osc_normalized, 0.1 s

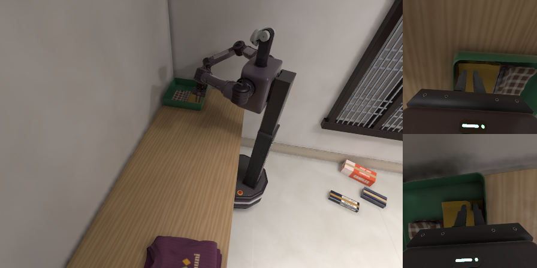R 621 -309 76, 24 -24 -94, -93 -33 -15, 15. L 540 -74 79, 16 1 -99, 93 33 16, 15. Base. Camera -242 1184 1145, 36 -61 -70, -85 -52 2

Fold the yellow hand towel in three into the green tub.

[0.005, 0.002, 0.049, -0.006, 0.001, -0.001, 0.67, 0.005, -0.001, 0.046, 0.000, 0.000, 0.000, 0.67, 0.000, 0.000, 0.000]
